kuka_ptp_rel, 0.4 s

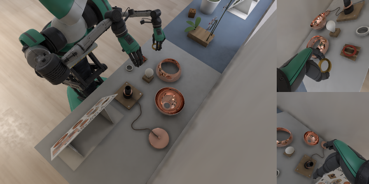R joints 125 14 -82 101 -98 97 -94, 425 75 363, 0 0 -100, 100 0 0, 96, tips 15 -12 123, 21 106 124, 4 106 125, -13 107 122, -28 104 102. L joints -16 40 43 119 73 -86 -36, 360 434 87, 0 1 -100, -86 51 0, 51, tips 15 -14 124, 24 -80 126, 6 -81 125, -10 -43 56, -22 -42 51. Torso joints 242. Base. Camera 776 -387 1100, -24 39 -89, 78 63 6

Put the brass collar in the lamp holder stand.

R: PTP_REL {A1 -0.02, A2 0.08, A3 0.00, A4 0.04, A5 -0.01, A6 -0.02, A7 -0.03}
L: PTP_REL {A1 0.36, A2 0.34, A3 -0.49, A4 0.32, A5 -0.13, A6 0.02, A7 0.79}
L: GRIP(36.3)
